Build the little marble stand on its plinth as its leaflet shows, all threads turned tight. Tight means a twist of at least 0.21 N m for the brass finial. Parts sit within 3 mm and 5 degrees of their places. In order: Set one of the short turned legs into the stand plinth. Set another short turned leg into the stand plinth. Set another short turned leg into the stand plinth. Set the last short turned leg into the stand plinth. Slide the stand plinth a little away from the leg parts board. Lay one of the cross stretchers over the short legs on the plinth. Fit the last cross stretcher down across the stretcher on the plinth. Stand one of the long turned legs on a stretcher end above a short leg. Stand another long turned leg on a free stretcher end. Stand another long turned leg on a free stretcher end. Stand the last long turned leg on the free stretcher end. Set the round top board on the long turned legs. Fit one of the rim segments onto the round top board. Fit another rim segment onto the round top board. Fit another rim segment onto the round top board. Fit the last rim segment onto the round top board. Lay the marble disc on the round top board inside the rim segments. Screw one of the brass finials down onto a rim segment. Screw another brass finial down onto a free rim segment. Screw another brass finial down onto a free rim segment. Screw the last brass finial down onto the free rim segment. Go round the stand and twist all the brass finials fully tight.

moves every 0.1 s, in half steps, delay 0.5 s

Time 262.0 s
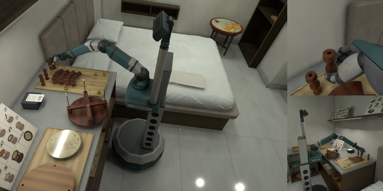C545 R333780603440573466451500587027t515525624i523568625m507567625e455698572

R570464418500490498500
R570462420500490500500
R570462418500488500500
R570462418500488498500
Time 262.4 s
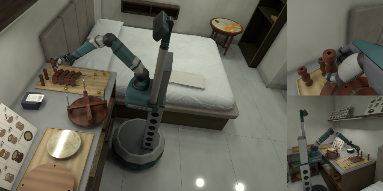C545 R348772587443573463445499584027t515525624i523568625m507567625e466682565

R567464416500486498500
R563462413500486498500
R558462409500484498500
R552462406500482498500
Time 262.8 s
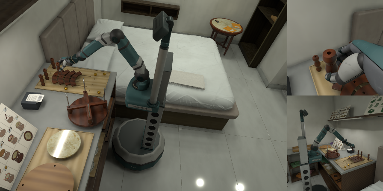C545 R363764571445573459440499580027t515525624i523568625m507567625e480671558

R547460403500480500500
R541460400498480498500
R534462396498478498500
R528462393500478498500
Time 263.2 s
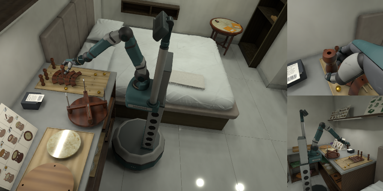C545 R377756555449573454432499574027t515525624i523568625m507567625e494664552

R526462392500476500500
R524460392498476500500
R523460390498476500500
R524462392500476500500
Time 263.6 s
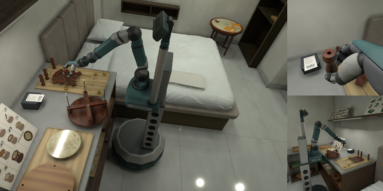C545 R388747533457573447422500563027t515525624i523568625m507567625e506660549

R524460392500476500500
R524460392498478498500
R523464400498480498500
R520470412498482500500
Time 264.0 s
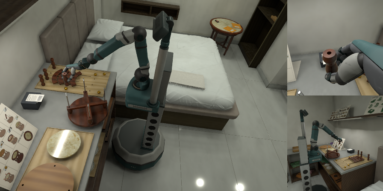C545 R393741515465573442414500551027t515525624i523568625m507567625e512659547

R515478433500486500500
R510486454500490500500
R506490473
hold
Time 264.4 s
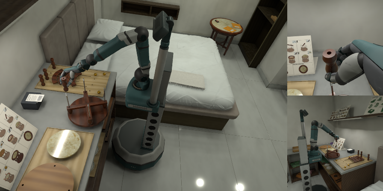C545 R398733494475573437407500537027t515525624i523568625m507567625e514659546

hold
hold
hold
hold
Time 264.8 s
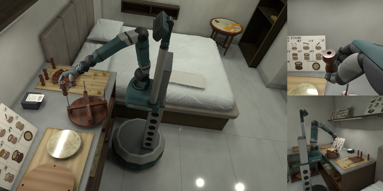C545 R401729482480574435404500529027t515525624i523568625m507567625e513659545

R500508500
R500520500
R500534500
R500540500
R500536500
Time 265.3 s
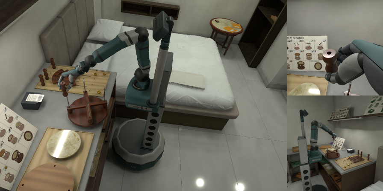C545 R401728481481573435404500528027t515525624i523568625m507567625e513659545

R500526500
R500512500
hold
Rt502511498i500495499m499494499
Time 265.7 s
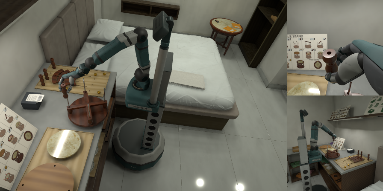C545 R401734481481573435404500528027t515525624i523568625m507567625e511660544

hold
R500498502
R499498508500502500500
R494498519500504500500
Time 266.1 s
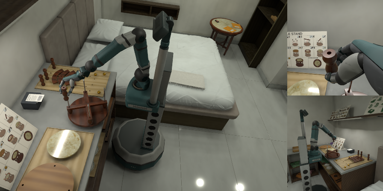C545 R401738481481573435404500528027t515525624i523568625m507567625e509660543

R489496536500508500500
R487494552500512500500
R484494561500512500500
R484496559500512500500t500510498
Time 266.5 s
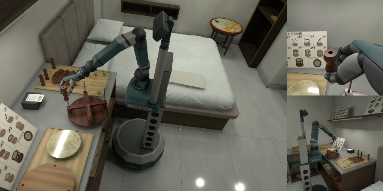C545 R401738482480573435404500529027t516525625i524568625m506567626e510660543

R486502544500510500500
R491508525
R497508510
hold
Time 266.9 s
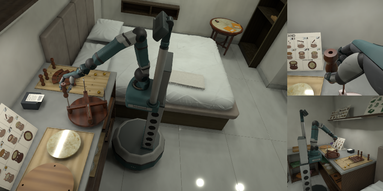C545 R398737491476573436406500535027t516525625i524568625m506567626e511660545

hold
hold
R500500502
R499500504500502500500
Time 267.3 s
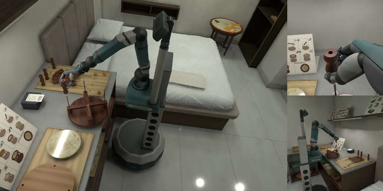C545 R396738497473573437408500540027t516525625i524568625m506567626e511660546

R499502506
R499504504t499510497
R498504502
R500506500
R500508500
R500508500
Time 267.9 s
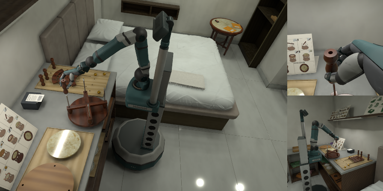C545 R396738497473573437408500540027t516525625i524568625m506567626e511660546

R500508500
R500508502
R500508500
R500508500
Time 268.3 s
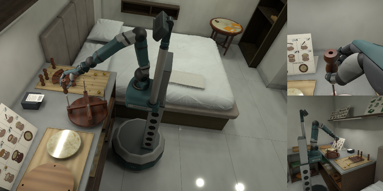C545 R396739498473573438408500540027t515525624i524567625m506567626e510660546

R500508500
hold
hold
hold
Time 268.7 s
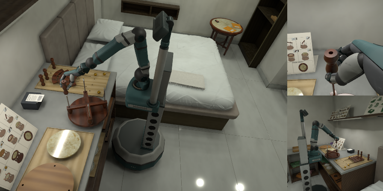C545 R396741498473573438408500540027t515525624i524567625m506567626e509660545

R500508500
R500520500
R500538498
R502554498
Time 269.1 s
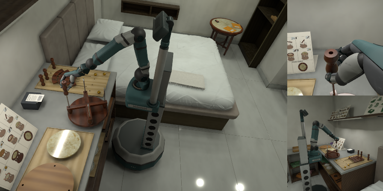C545 R396742498473573438408500540027t515525624i524567625m506567626e509660545

R500572498
R500586500
R500590500500500500500
R500582502
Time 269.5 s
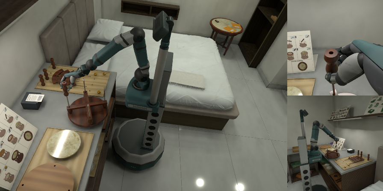C545 R396747498473573438408500540027t515525624i524567625m506567626e506660544

R502568502
R500550502t502510498m500494497
R500532502
R500520502t501508499i499497499m500495498
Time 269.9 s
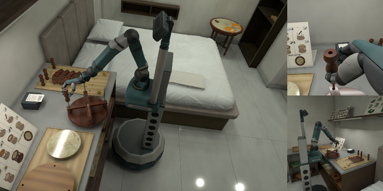C545 R396763497473573437408500540027t515525624i524567625m506567626e496664541

R500510500t499503500i500499500m500499500
R500504500t499499500i500501500m500502501
Rt499497499i500503500m500504500
Rt499495499i500505500m500505500
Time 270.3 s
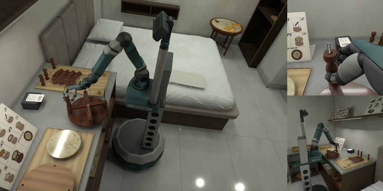C545 R396774497473573437408500540027t516525624i524567625m506566625e487668538

Rt500488500i500512500m500513500
Rt500492500i500510500m500510500
Ri500506500
hold
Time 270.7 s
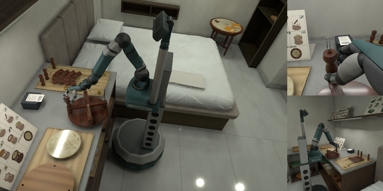C545 R396776497473573437408500540031t515523624i524569626m506568626e486668537

hold
hold
hold
R505492507
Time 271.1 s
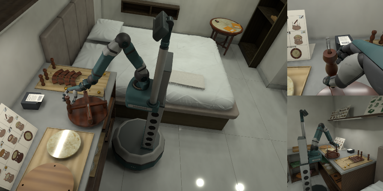C545 R396776497473573437408500540051t515514624i524579626m506580626e486668537

R508482515500502500500
R513462524500504500500
R514442530500506500500
R512416531
R502404532502506500500
R476428550504510497500
R451464571506514497500
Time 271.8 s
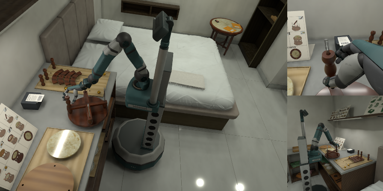C545 R397773499472573438409500541051t515514624i524579626m506580626e490666539

R433496586506516497500
R430514590508516497500
R428522593508516497500
R428524595508516497500
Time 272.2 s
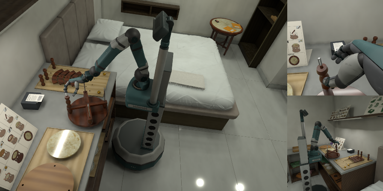C545 R397755508469574440411500546051t515514624i524579626m506580626e504661545

R428522597506514497500
R428522597506514497500
R428522595506512497500
R428524595507512495500
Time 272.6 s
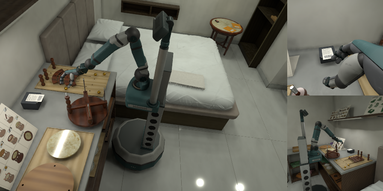C545 R385756523465577446416500554051t515514624i524579626m506580626e495663547

R430522596507510495500m500499500
R430522596506510497500
R428524595506510497500
R428524595505510495500
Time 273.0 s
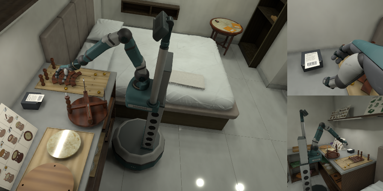C545 R368761544462580454423500563051t515514624i524579626m506580626e483669551

R428524597505508495500
R428524597506508497500
R430526594506506497500
R430532592505506495500
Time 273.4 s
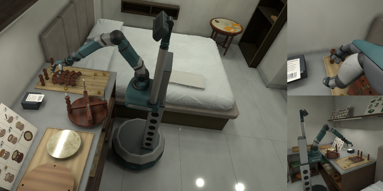C545 R355765560462583459427500568051t515514624i524579626m506579626e470677557

R433544586504506497500
R442558577504504497500
R457568556
R475568536502502500500
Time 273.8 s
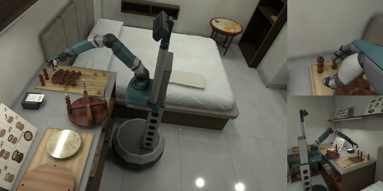C545 R340770579463586464431500572051t515514624i524579626m506579626e458691564

R488554518
R497536508
R500518502
hold
